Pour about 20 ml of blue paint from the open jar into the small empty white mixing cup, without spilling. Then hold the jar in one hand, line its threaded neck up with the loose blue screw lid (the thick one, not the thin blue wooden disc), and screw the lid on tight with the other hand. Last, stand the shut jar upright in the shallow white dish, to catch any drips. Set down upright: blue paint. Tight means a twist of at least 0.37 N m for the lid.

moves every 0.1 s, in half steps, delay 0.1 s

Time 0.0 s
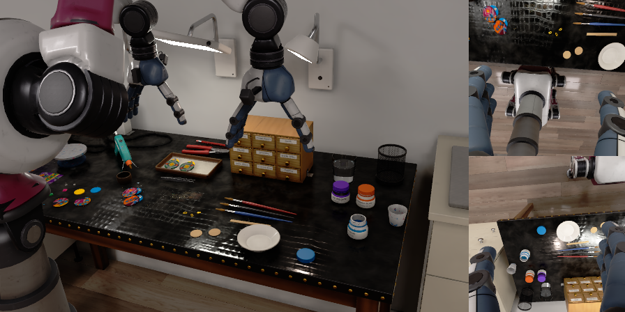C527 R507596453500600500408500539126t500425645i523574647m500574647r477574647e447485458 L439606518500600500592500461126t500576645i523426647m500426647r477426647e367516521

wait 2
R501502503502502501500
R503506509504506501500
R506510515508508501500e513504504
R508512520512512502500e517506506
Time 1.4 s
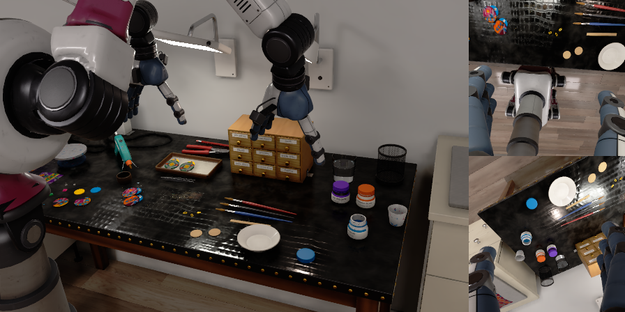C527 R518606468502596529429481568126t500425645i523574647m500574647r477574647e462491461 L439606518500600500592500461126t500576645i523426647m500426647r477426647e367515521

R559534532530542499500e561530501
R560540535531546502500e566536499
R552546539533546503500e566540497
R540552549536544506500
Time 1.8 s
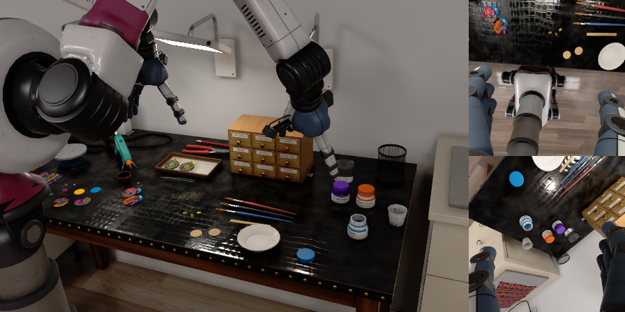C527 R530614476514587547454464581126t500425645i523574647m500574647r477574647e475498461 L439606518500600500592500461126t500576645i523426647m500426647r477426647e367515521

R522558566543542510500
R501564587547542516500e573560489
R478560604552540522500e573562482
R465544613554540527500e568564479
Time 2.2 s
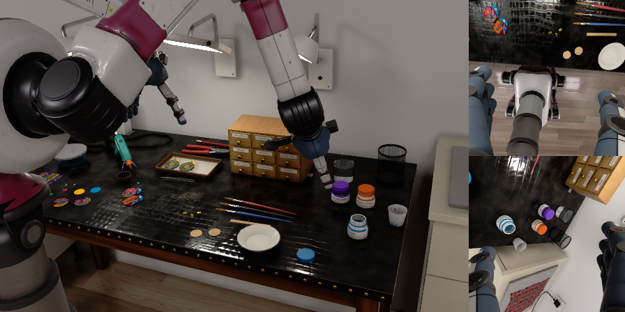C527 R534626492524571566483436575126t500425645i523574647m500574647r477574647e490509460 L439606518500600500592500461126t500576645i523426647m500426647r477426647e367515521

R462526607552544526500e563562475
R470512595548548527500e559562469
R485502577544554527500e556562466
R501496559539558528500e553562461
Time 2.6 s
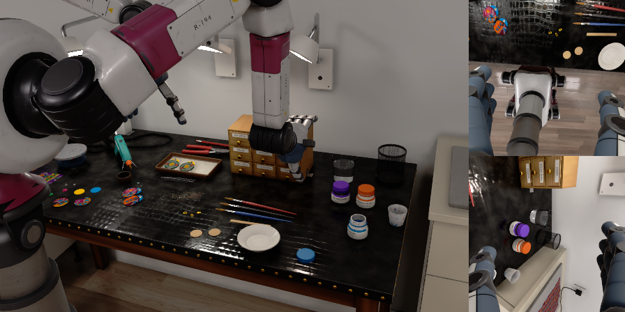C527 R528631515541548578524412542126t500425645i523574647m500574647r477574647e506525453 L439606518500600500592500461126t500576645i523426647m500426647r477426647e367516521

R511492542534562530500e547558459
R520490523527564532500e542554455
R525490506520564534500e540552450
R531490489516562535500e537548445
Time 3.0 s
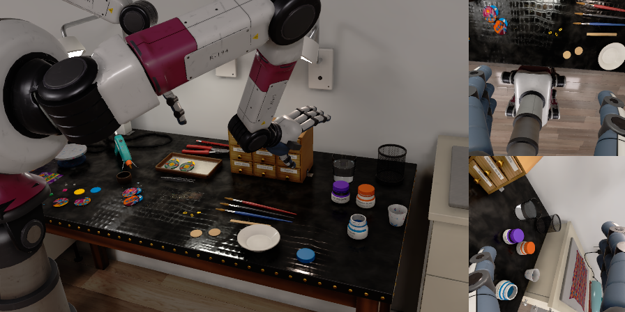C527 R532629521562545565552415509126t500425645i523574647m500574647r477574647e513534447 L439606518500600500592500461126t500576645i523426647m500426647r477426647e367516521

R532494475513562538500e531542445
R532496462507562542500e528540442
R527496450504560546500e525536439
R524496441503558547500e523530432
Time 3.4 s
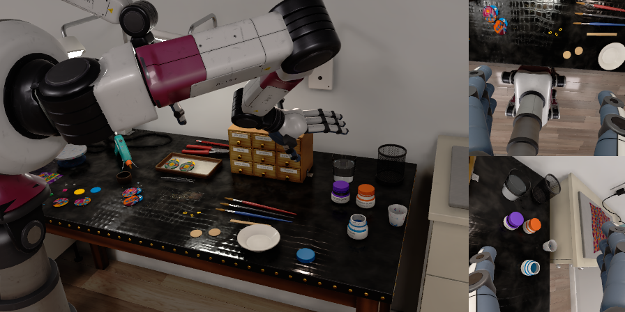C527 R539628514570561537571434474126t500425645i523574647m500574647r477574647e520543435 L439606518500600500592500461126t500576645i523426647m500426647r477426647e367516521

R520498435501554547500e518528432
R513496435499548546500e514524433
R506492439501542547500e511522436
R499486445502536545500e508516439
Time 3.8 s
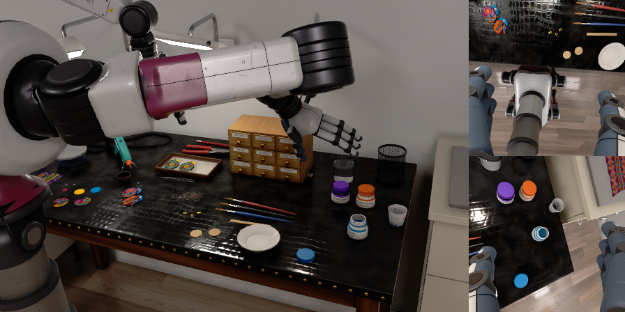C527 R542628499555583514574460446126t500425645i523574647m500574647r477574647e524549421 L439607518500600500592500461126t500576645i523426647m500426647r477426647e366516521

R496482448501532540500e505514447
R494482454503528537500e502510450
R494482462504522533500e501506454
R493478470505518529500e501506460
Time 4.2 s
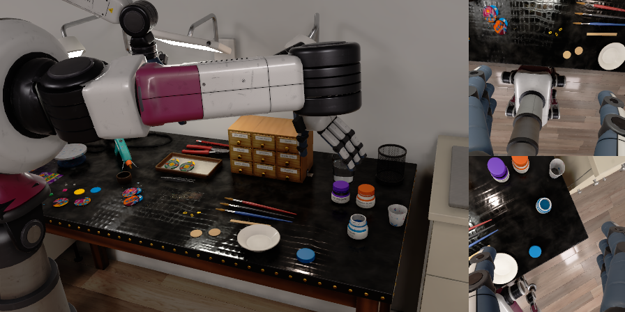C527 R540624489531595507568483428126t500425645i523574647m500574647r477574647e525552408 L439606518500600500592500461126t500576645i523426647m500426647r477426647e367516521

R494480475504514525500e500506468
R494482479504512520500e498504474
R496486486503508516500e500502481
R497488491503506511500e500502487
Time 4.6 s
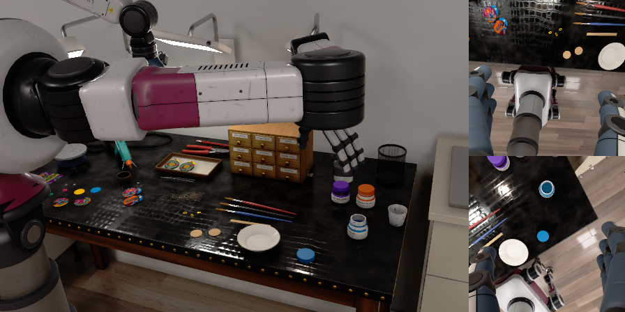C527 R539620484515599508562497422126t500425645i523574647m500574647r477574647e524554401 L439606518500600500592500461126t500576645i523426647m500426647r477426647e367516521

hold
hold
hold
hold
L500504500
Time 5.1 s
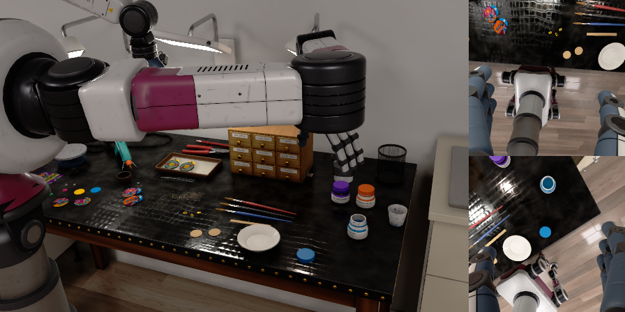C527 R538619483511599508560500420126t500425645i523574647m500574647r477574647e524554399 L439606518500600500592500461126t500576645i523426647m500426647r477426647e367516521

L502512501503504499500
L503522503505508497500e503518509
L508530503508510496500e504528514
R500500500 L509540503508514494500e505536516
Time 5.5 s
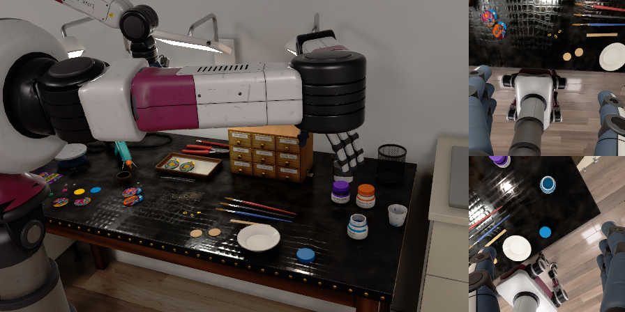C527 R538619483511599508561500420126t500425645i523574647m500574647r477574647e524554399 L440610518501600503591500458126t500576645i523426647m500426647r477426647e367517522

L515548501511518493500e507542517
L518554496511520491500e506550519
L524558491511524487500e506556519
L530562485512526483500e506564519
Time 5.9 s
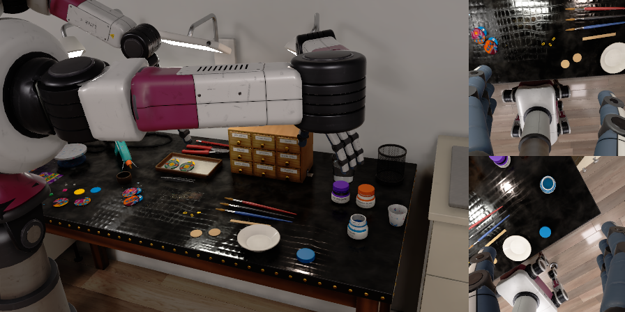C527 R538619483511599508561500420126t500425645i523574647m500574647r477574647e524554399 L444622518509599510583498444126t500576645i523426647m500426647r477426647e369529526

L537562477513528481500e504572518
L544560464512530477500e503576516
L547556453510532470500e502582513
L554548440508534465500e499590510
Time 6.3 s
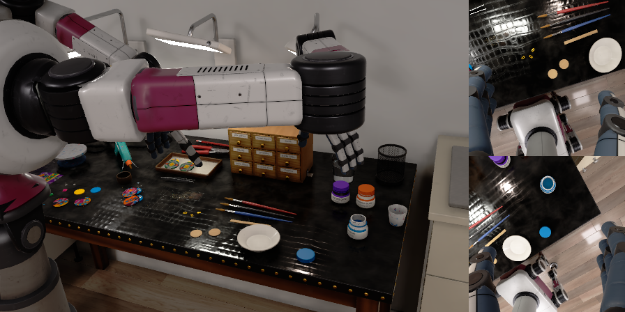C527 R538619483511599508561500420126t500425645i523574647m500574647r477574647e524554399 L453635511528595514567491427126t500576645i523426647m500426647r477426647e370546530

L555538430506534462500e498596506
L556528422505532460500e496596501
L554516413504532455500e493600496
L552504414505530453500e488602492
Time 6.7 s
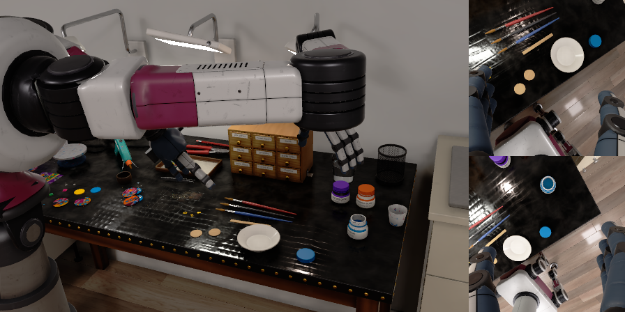C527 R538619483511599508561500420126t500425645i523574647m500574647r477574647e524553399 L464640497553585509547480414126t500576645i523426647m500426647r477426647e370560530

L545490422505524453500e483598488
L537482434507520454500e476598484
L529476451511516453500e471598480
L521474469515510456500e465594478
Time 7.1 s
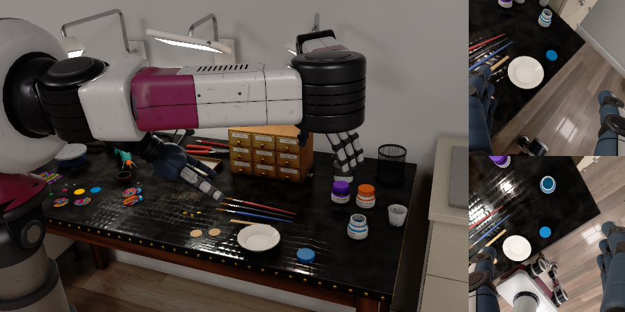C527 R538619483511599508561500420126t500425645i523574647m500574647r477574647e524554399 L474637481578562501522473406126t500576645i523426647m500426647r477426647e367580528

L513476487518504460500e462588475
L504478499521500463500e459580472
L497484509522496467500e457574471
L492488516522492473500e459568472
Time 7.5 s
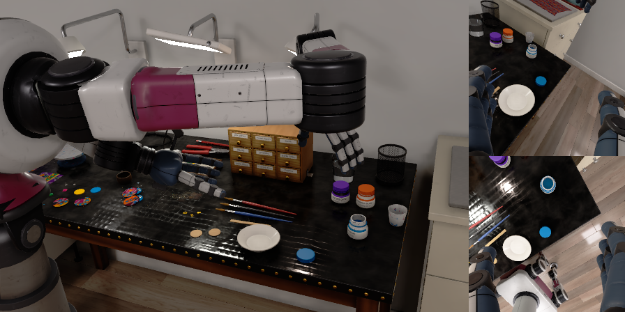C527 R538619483511599508561500420126t500425645i523574647m500574647r477574647e524553399 L476631479593535506513482402126t500576645i523426647m500426647r477426647e358602521

L487492521522490478500e461560472
L485492518520490479500e463550473
L484494516518492483500e468542475
L485496512515492488500e474534477
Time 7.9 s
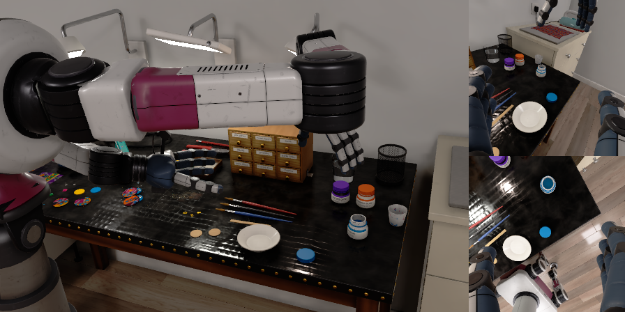C527 R538619483511599508561500420126t500425645i523574647m500574647r477574647e524554399 L474629482596521515517493402126t500576645i523426647m500426647r477426647e352610517

L488498511511492491500e480526483
L491498508508496494500e485518487
L494500504506498496500e492510493
hold
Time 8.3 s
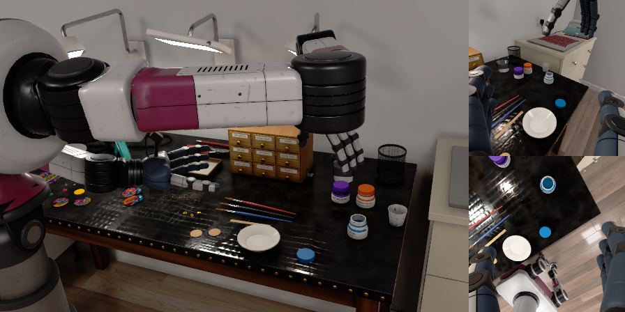C527 R538619483511599508561500420126t500425645i523574647m500574647r477574647e524554399 L472629485597515521521500402126t500576645i523426647m500426647r477426647e347616514

L500500500
hold
hold
R500504500 L500504500e504496506
R500516500e499506502 L500516500e516490520
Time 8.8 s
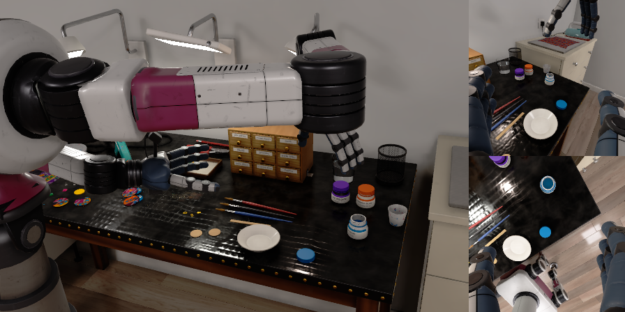C527 R538619483511599508561500420126t500425645i523574647m500574647r477574647e524554399 L471629485597514521521500402126t500576645i523426647m500426647r477426647e347616513

R500532500e501518503 L502530501e526492530
R500544500e501528503 L502544501e528500530
R500556500499500502500e501534504 L500556500e527508526
R500554500e503536505 L500554500499500502500e524514523
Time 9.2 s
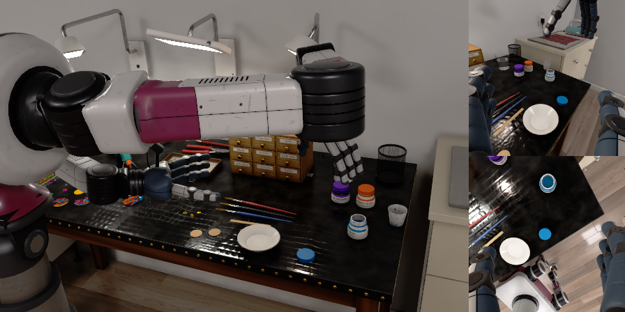C527 R538629483511599508561500420126t500425645i523574647m500574647r477574647e524559400 L472638485597514521521500402126t500576645i523426647m500426647r477426647e352616520

R500546500e501538503 L500546500e521520520
R500542500e502540501 L500542500e521522518
R500542500e504540501 L500542500498500499500e521524518
R500542500e503540503 L500542500e523524518
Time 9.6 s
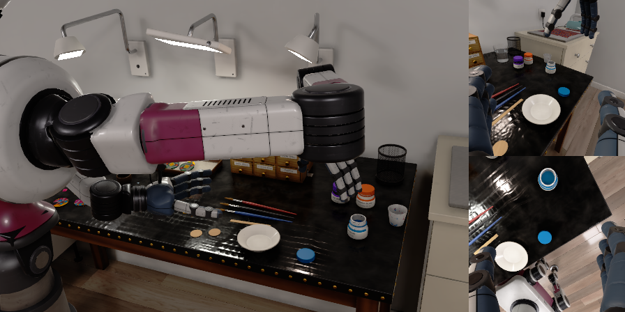C527 R538638483511599508560500420126t500425645i523574647m500574647r477574647e525567400 L471648485597514521521499402126t500576645i523426647m500426647r477426647e357621523

R500540500e504542501 L500540500e525522519
R500534500e504542499 L502532501e528518522
R500520500e503538497 L502520501502500501500e530508523
R500504500e501518496 L500506500e524494516
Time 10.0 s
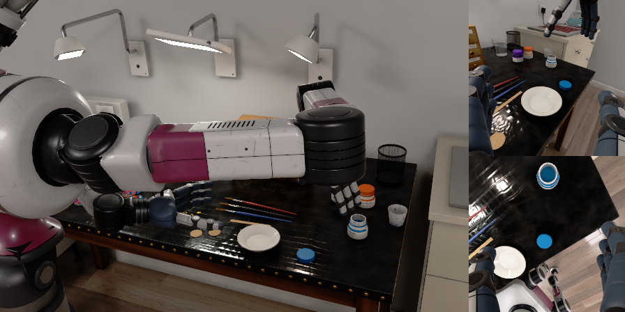C527 R538645483511599508560500420126t500425645i523574647m500574647r477574647e525576399 L472655485597514521521499402126t500576645i523426647m500426647r477426647e363624528

Le511488506
hold
hold
R502504501500500500500
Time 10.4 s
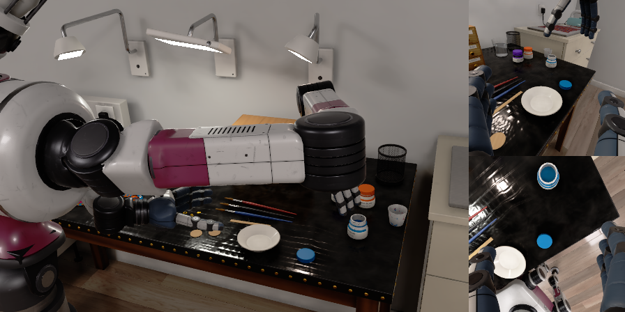C527 R538645482511599508560500420126t500425645i523574647m500574647r477574647e525576399 L471654485597514521521500402126t500576645i523426647m500426647r477426647e364623529

R505502504t500506500i500494500m500494500r500494500
R512504508t500512500i500488500m500488500r500488500
R524510516t500511500i500489500m500489500r500489500
R543518529t500509499i500490499m500490499r500490499
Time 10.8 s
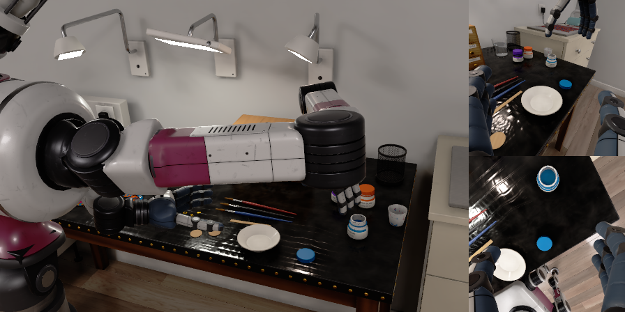C527 R540646484511599508561500420114t500433646i523565647m500565647r477565647e526576400 L471654485597514521521500402126t500576645i523426647m500426647r477426647e364623529

R557526538t500507499i500489499m500489499r500489499
R566530543t500506500i500489500m500489500r500489500
R566536543501500498500t500506500i500488500m500488500r500488500
R556546535t500507500i500494500m500494500r500494500
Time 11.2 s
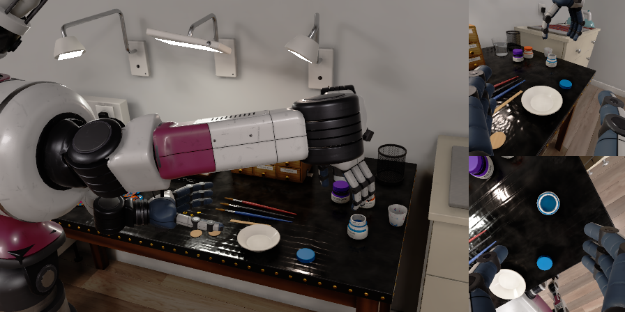C527 R552651492510599508561500420093t500441645i523552647m500552647r477552647e526573411 L472654485597514521521500402126t500576645i523426647m500426647r477426647e364623529

R540554526t500508500i500495500m500495500r500495500
R523556514t500509500i500497500m500497500r500497500
R511550506t500503500i500499500m500499500r500499500
R504538501t500509500i500493500m500493500r500493500
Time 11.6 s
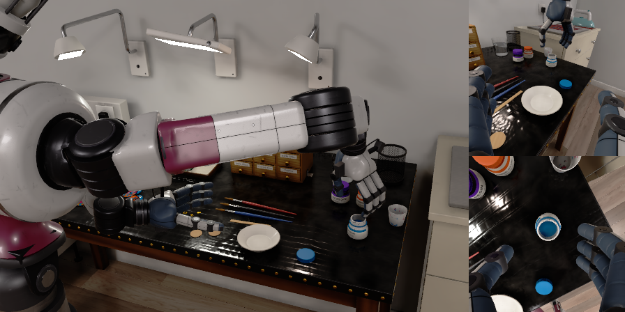C527 R560662497511599508561500420079t500449645i523545647m500545647r477545647e526574422 L472654485597514521521500402126t500576645i523426647m500426647r477426647e364623529

R502526501t500503499i500499500m500499500r500499500
Rt500504499
Rt500511499i500495500m500495500r500495500
Rt500501500i500501500m500501500r500501500
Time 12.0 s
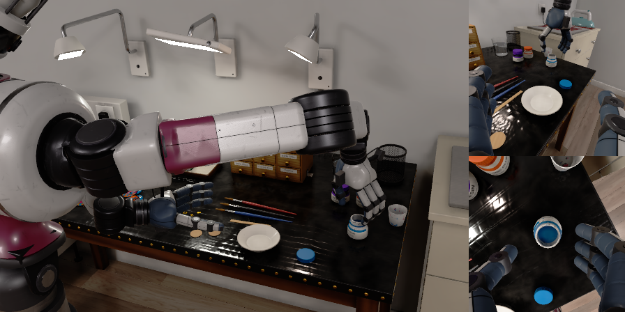C527 R560667497511599508561500420072t500454645i523543647m500543647r477543647e526576424 L472654485597514521521500402126t500576645i523426647m500426647r477426647e364623529

hold
Li500499500r500499500
Rt500498500 Li500494497r500494497
Li500484492r500484492
Li500480488r500480488
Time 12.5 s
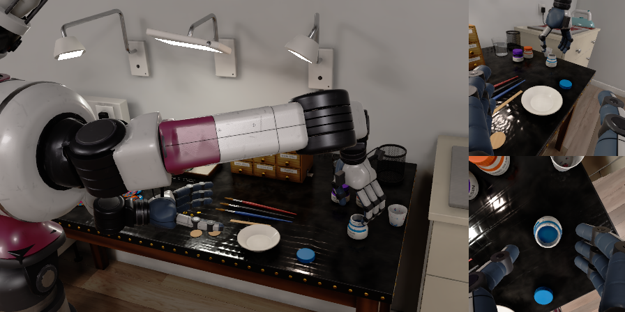C527 R560667497511599509561500420071t500455645i523544647m500544647r477544647e526576424 L472654485597514521521500402126t500576645i523424646m500426647r477424646e364623529

Li500482489r500482489
Li500487491r500487491
Li500491493r500491493
hold
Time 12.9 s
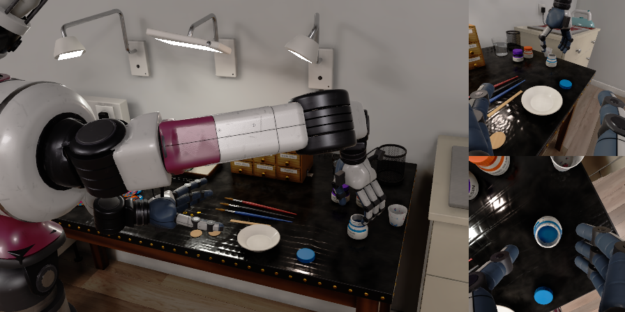C527 R560667497511599509561500420071t500455645i523544647m500544647r477544647e526576424 L472654485597514521521500402126t500576645i523402633m500426647r477402633e364623529

hold
R501510503t500501500i500499500m500499500r500499500
R503522503t500505500i500497500m500497500r500497500
R503538503t500503500
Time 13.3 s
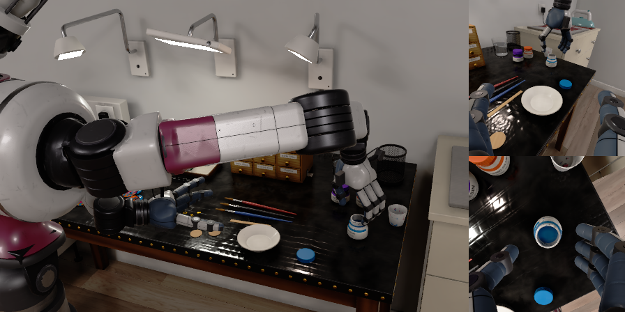C527 R560667497511599509561500420071t500455645i523544647m500544647r477544647e526577425 L472654485597514521521500402126t500576645i523398629m500426647r477398629e364623529

R503546503t500506500i500497500m500497500r500497500
R503550503t500501500i500499500m500499500r500499500
R503548503t500499500
R504540501
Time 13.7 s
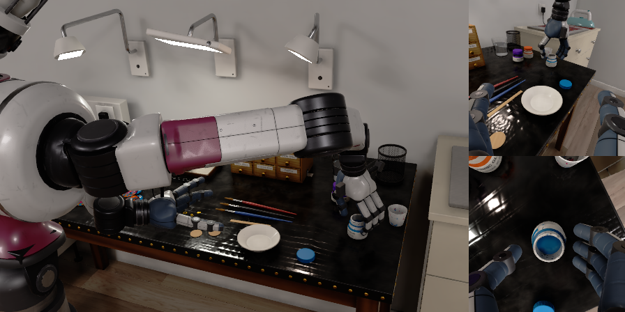C527 R561676498511599508561500420064t500459645i523541647m500541647r477541647e526580429 L472655485597514521521500402126t500576645i523398629m500426647r477398629e364623529

R502528501t500499500
hold
R500504500
R500500500
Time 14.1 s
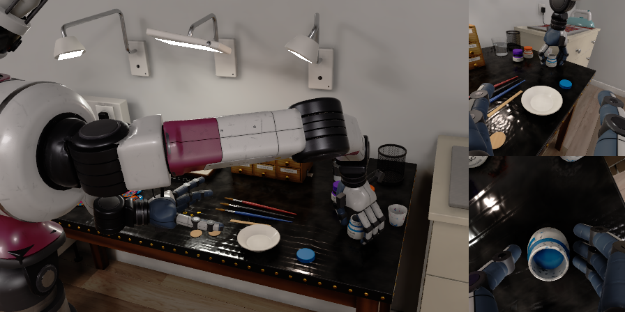C527 R561683498511599509561500420065t500458645i523541647m500541647r477541647e525583432 L472654485597514521521500402126t500576645i523398629m500426647r477398629e364623529

Rt500504500i500496500m500496500r500496500
Rt500512500i500488500m500488500r500488500
Rt500512500i500488500m500488500r500488500
Rt500512500i500488500m500488500r500488500
Rt500502500i500499500m500499500r500499500
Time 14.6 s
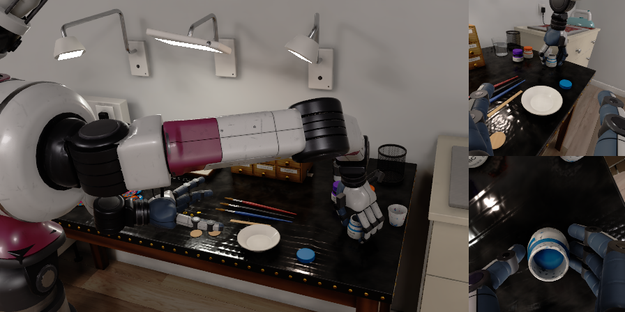C527 R561683498511599509561500420049t500465645i523532647m500532647r477532647e525583432 L472654485597514521521500402126t500576645i523398629m500426647r477398629e364623529

Rt500506498i500499499m500497499r500499499
Rt500512497i500497499m500493498r500497499
Rt500515496i500494499m500490498r500494499
Ri500495499r500495499
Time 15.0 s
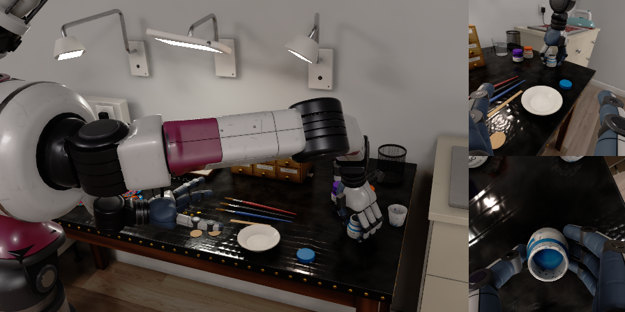C527 R561683498511599509561500420044t500471644i523527646m500533647r477527646e525583432 L472655485597514521521500402126t500576645i523398629m500426647r477398629e364623529

Rt500514497i500493499m500484497r500494499
Rm500482497r500494499
Rt500514496r500495499
hold
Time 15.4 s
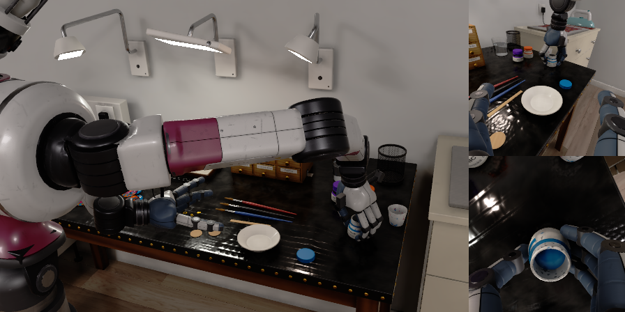C527 R561683498511599509561500420043t500472644i523524646m500532647r477523645e525583432 L472655485597514521521500402126t500576645i523398629m500426647r477398629e364623529

R500498500t500515496 Lt500496500m500504500
R500486500 Lt500488500m500512500
R498468499 Lm500512500
R497444497 Lt500490499m500511499
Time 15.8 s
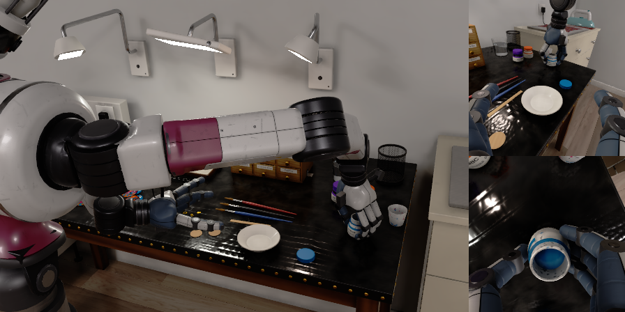C527 R561681498511599509561500420043t500471645i523524646m500532647r477523645e525583431 L472655485597514521521500402116t500568646i523398629m500434647r477398629e364623529

R500428500501500498500 Lt500492499m500511499
R521432513505504491500 Lt500493500m500512500
R547446528508508484500 Lt500494500m500513500
R569470540511510479500 Lt500494500m500506500
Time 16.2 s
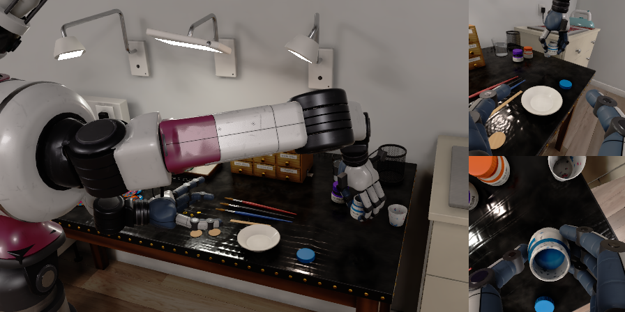C527 R564667499516598511559499419043t500471645i523524646m500532647r477523645e526577427 L471654485597514521521500402093t500559645i523398629m500448646r477398629e364623529

R581486548515512475500 Lt500492500m500505500
R585494549515512473500 Lt500492499m500504500
R585496549514512471500 Lt500491499
R581500548516512470500 Lt500499500m500506500
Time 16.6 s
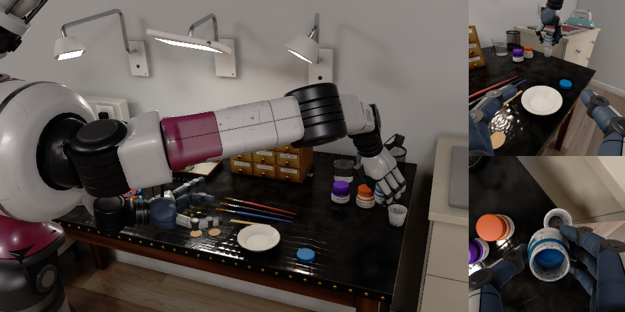C527 R581664509534592518552497414043t500471645i523524646m500532647r477523645e525578435 L472655485597514521521500402078t500551645i523398629m500455646r477398629e364623529

R574504544517512468500 Lt500489500i500504503m500523497r500504503
R555514531517508468500 Lt500497500i500499500m500500501r500499500
R532524519516504470500e496522513 Lt500497500m500494501
R512524508512502477500
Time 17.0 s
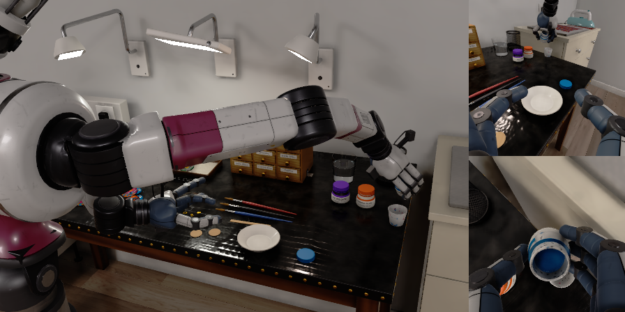C527 R596665517554580524545497411043t500471645i523524646m500532647r477523645e522583445 L472655485597514521521500402062t500545645i523399630m500465647r477399630e364623529

R501522503509500484500
R499512502505500491500
Rt500516495i500494498m500486497r500496499
hold
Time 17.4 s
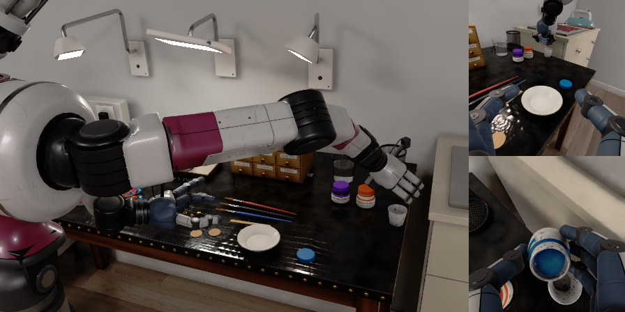C527 R596668518562573528544497410043t500471645i523524646m500532647r477523645e521585445 L472654485597514521521500402070t500545645i523398629m500457647r477398629e364623529

hold
hold
hold
hold
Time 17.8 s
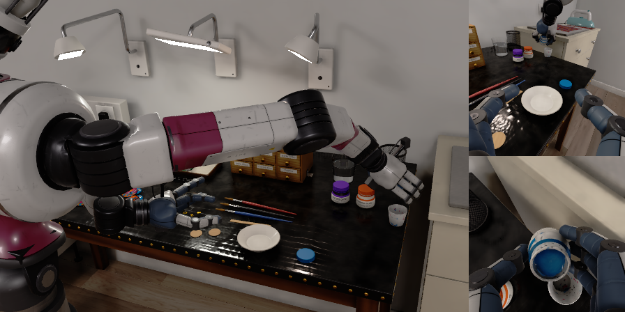C527 R597669518562573528544497410043t500472644i523524646m500532647r477523645e521585445 L472655485597514521521500402070t500545645i523398629m500457647r477398629e364623529

hold
hold
hold
hold
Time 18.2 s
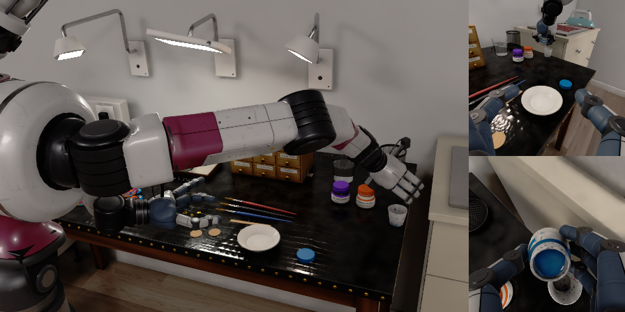C527 R596669518562573528544497410043t500472644i523524646m500532647r477523645e521585445 L472655485597514521521500402070t500545645i523398629m500457647r477398629e364623529

hold
hold
hold
hold
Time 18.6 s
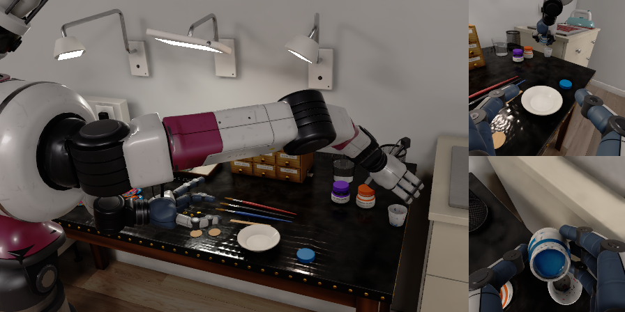C527 R597669518562573528544497410043t500472644i523524646m500532647r477523645e521585445 L472655485597514521521500402070t500545645i523398629m500457647r477398629e364623529

hold
hold
hold
hold
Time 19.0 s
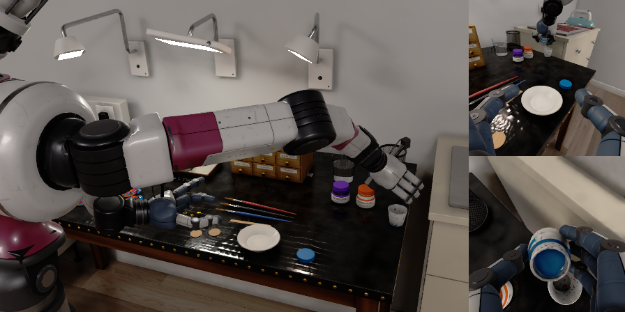C527 R597669518562573528544497410043t500472644i523524646m500532647r477523645e521585445 L472655485597514521521500402070t500545645i523398629m500457647r477398629e364623529

hold
hold
hold
hold
